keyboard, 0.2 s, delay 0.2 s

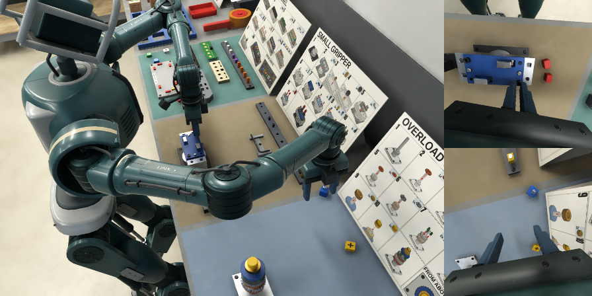R 197 830 681, 0 100 -1, 97 0 26, 63. L -143 849 972, 0 100 0, -10 0 100, 9. Base. Camera 938, -5 69 72, 100 7 0

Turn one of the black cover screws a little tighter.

L> z10
